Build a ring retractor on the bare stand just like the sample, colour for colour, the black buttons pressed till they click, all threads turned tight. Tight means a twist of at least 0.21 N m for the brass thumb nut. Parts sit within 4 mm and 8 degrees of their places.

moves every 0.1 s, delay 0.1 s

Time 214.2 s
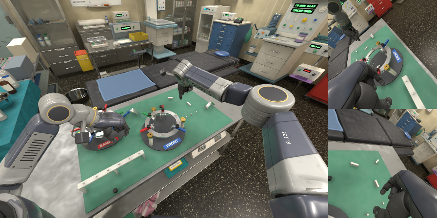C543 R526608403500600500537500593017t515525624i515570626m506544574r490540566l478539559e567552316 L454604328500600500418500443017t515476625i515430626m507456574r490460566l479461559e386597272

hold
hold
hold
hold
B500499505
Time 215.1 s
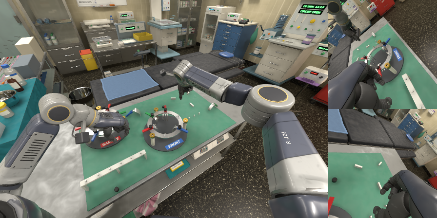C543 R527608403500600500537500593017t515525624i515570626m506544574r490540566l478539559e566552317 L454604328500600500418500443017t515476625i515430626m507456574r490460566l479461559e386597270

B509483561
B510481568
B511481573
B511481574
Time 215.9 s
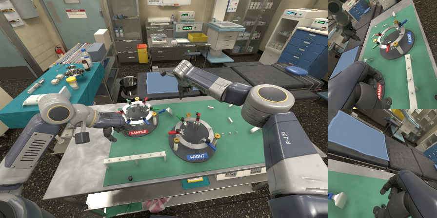C543 R526608403500600500537500593017t515525624i515570626m506544574r490540566l478539559e566552317 L454604328500600500418500442017t515476625i515430626m507456574r490460566l479461559e386597269

B506488546
B505491535
B503494522
B501498509
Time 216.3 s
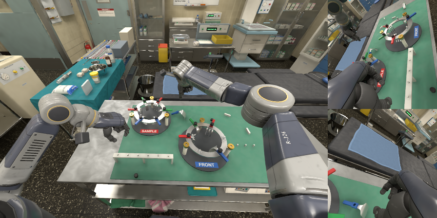C543 R526608402500600500537500593017t515525624i515570626m506544574r490540566l478539559e566552316 L454604328500600500418500443017t515476625i515430626m507456574r490460566l479461559e386597271

hold
hold
hold
hold
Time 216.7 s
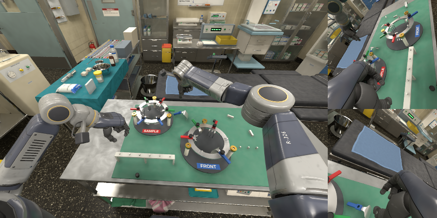C543 R526608402500600500537500593017t515525624i515570626m506544574r490540566l478539559e567552316 L454604328500600500418500443017t515476625i515430626m507456574r490460566l479461559e386597272

hold
R501504499
R500511499
R500525500
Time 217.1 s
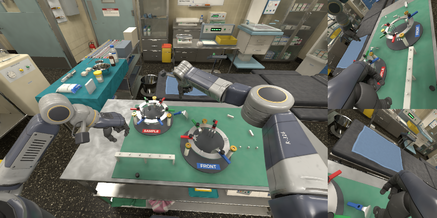C543 R526610403500600500537500593017t515525624i515570626m506544574r490540566l478539559e567554316 L454604328500600500418500443017t515476625i515430626m507456574r490460566l479461559e386597272

R500537500
R500542500
R500541500e492521501
R501532500e491513501
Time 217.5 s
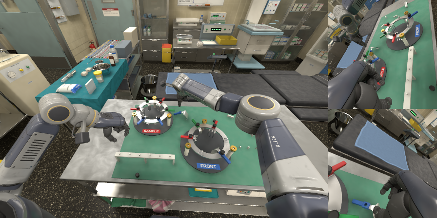C543 R526627403500600500536500593017t515525624i515570626m506544574r490540566l478539559e564562316 L454603328500600500418500443017t515476625i515430626m507456574r490460566l479461559e386597272

R501520499e494510500
R501509498
hold
R501499499
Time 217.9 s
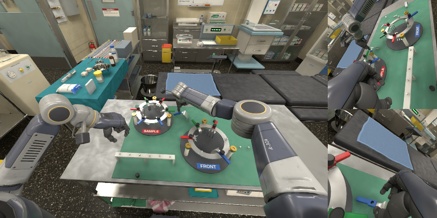C543 R526634403500600500537500593017t515525624i515570626m506544574r490540566l478539559e563566316 L454604328500600500418500442017t515476625i515430626m507456574r490460566l479461559e386597271

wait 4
R501498499
hold
hold
hold
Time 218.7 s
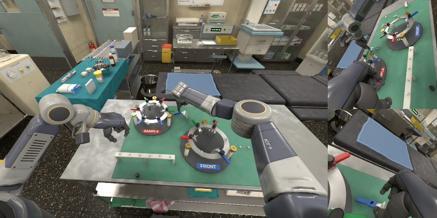C543 R526633403500600500537500593017t515525624i515570626m506544574r490540566l478539559e563566316 L454604328500600500418500443017t515476625i515430626m507456574r490460566l479461559e386597271

R501505498 L505505493500504500500
R502512498500500499500 L509512487500508500500
R502517498 L513526481500512500500
R502518498t500504500i500495500 L516539476500515500500
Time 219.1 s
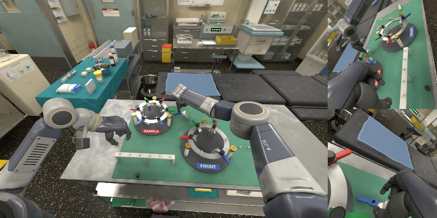C543 R526638403501600500536500593017t515525624i515570626m506544574r490540566l478539559e562568316 L457610323500600500412500452017t515476625i515430626m507456574r490460566l479461559e389602268

R501516498t500511500i501488500 L518547473500517500500e515529473
R501512498t500502500i500497499 L518550474500517500500e515525472
R501507498t501507499i501492498m500500499r500500499l500500499 L517549475500516500500
Rt500504500i500496500m500499500r500500501l500500501 L515545478501515500500
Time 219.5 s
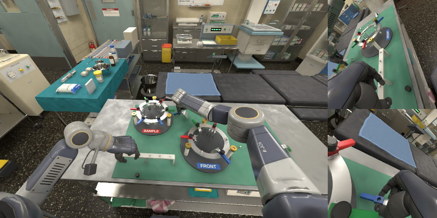C543 R526643403501600500537500593007t515531624i516561625m506544574r490540566l478539559e561571316 L465631312500600500403500475017t515476625i515430626m507456574r490460566l479461559e396613255

Rt500503501i500498501r500500501 L511535484500511501500
Rt500502499i500498499r500501500l501500500 L507525489500506501500
Rt501507497i501492497m500500497r500500497l501500498 L503513495500503500500
Rt501512495i502488495
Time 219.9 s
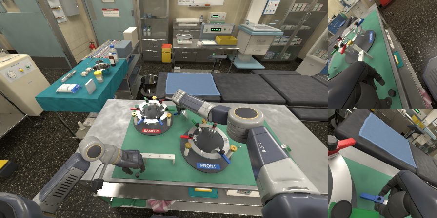C543 R526643403501600500537500593004t515532624i516560625m506543573r490540565l479539559e561571316 L468643308500600500401500486017t515476625i515430626m507456574r490460566l479461559e399616249

Ri502489496m500500497r500500497l501500497 L500499499
R501497499t501514496i502488496m500500497r500500497
R501487499m500500497r500500497l500500498
R500473499m500500497r500500497l500500498e503485502
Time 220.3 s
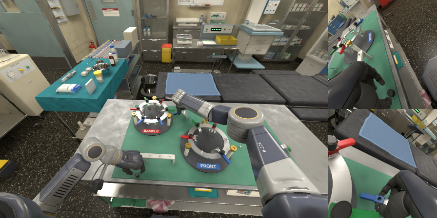C543 R526641403501600500537500593003t515534624i516559625m506543569r490540562l479540556e562570316 L468643308500600500401500486017t515476625i515430626m507456574r490460566l479461559e398616249

R501457498t501512496i502487495m500500497r500500497l500500498e508475501
R502445495501498501500e518471499
R506441486501493504500m500500497r500501497l500501498e534469494
R510444476501487506500
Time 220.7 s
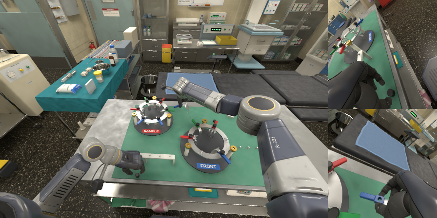C543 R527620401499600501532500595003t515533624i516559625m507544566r490540558l479540553e571558315 L468643308500600500401500486017t515476625i515430626m507456574r490460566l479461559e399616249

R516453465502481510500t502513496i502488496m500500497l500501498
R520467455501475514500
R522479450500472515500m500501498r500501499l500501499e567510457
R521488450499471515500 L501500499
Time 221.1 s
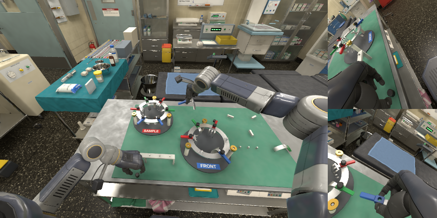C543 R535604381479598498493500600004t515533624i516559625m507544563r490541556l478541551e599555300 L468643308500600500401500486017t515476625i515430626m507456574r490460566l479461559e398616249

R519493451497471516500
R518495452496471516500r499502499
R519496453494471515500
R519497453493471514500e510530477
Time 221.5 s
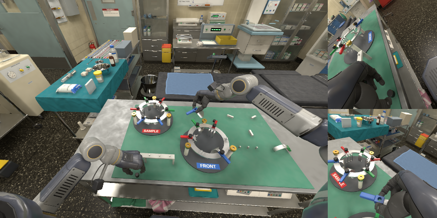C543 R541602362464592482457501590004t515533624i516559625m507545562r490543556l478542551e613570283 L468643308500600500401500486017t515476625i515430626m507456574r490460566l479461559e398616249

R517498452492471514500e504524485
R516501452490471513500e500519492
R513511454490473510500e497519495
R507523457491477508500e496521494
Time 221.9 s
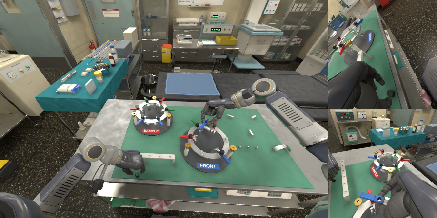C543 R548605339462580453422500562004t515533624i516559625m507545562r490543556l478542551e615579277 L468643308500600500401500486017t515476625i515430626m507456574r490460566l479461559e398616249

R497537463494487505500e497526488
R488544470497495502500e497528483
R486536477e497523485
R488524484e498515489
